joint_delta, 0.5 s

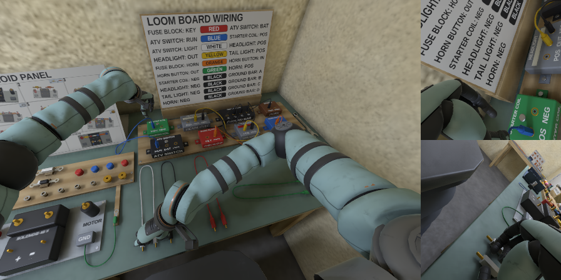R joints 71 28 -89 119 62 -54 39, 260 82 4, 0 1 -100, -1 100 1, 11, tips 14 23 90, 15 56 91, 5 37 63. L joints 82 26 -61 53 80 -65 31, 681 55 123, 6 9 -99, -87 50 -1, 13, tips 13 -22 104, 13 -57 105, 6 -37 63. Torso joints 279. Base. Head -16 43. Camera 119 -23 545, 64 -20 -74, -27 -96 2

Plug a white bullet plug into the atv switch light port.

R498499498498498499500496t500503499i500498499m500500499 L500500500499500500499499t500500500i500500500m499500500 B500500500 E499500
